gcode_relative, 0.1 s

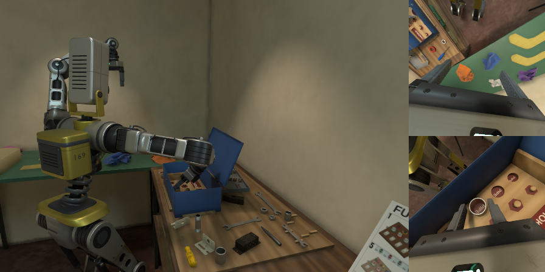R 272 -290 72, -15 67 -72, 98 20 -2, 48. L 360 183 536, 0 0 -100, 0 100 0, 110. Base. Camera -601 -870 549, 87 44 -22, 45 -89 2

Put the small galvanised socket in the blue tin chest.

T1 G91 G1 X-1.4 Y-6.6 Z17.4 A-2.0 B1.0 C-3.2 S48.1
